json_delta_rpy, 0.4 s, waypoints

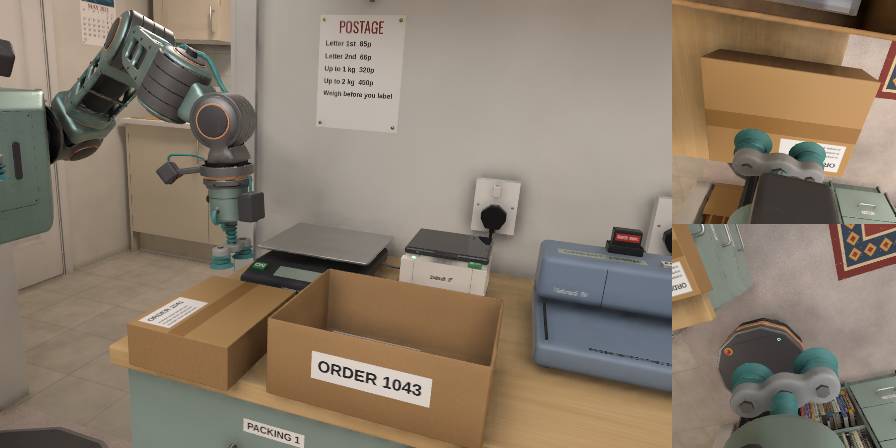R 471 -261 257, 0 0 -100, 0 -100 0, 40. L 633 -27 130, 7 0 -100, -12 -99 -1, 40. Camera 985 -617 367, -32 91 -25, 94 34 5

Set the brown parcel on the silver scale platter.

{"right": {"position": {"x": 0.1, "y": 0.2, "z": 0.1}}, "left": {"position": {"x": -25.2, "y": -4.8, "z": -39.7}, "rotation": {"roll": 0.1, "pitch": 4.5, "yaw": 6.8}}}
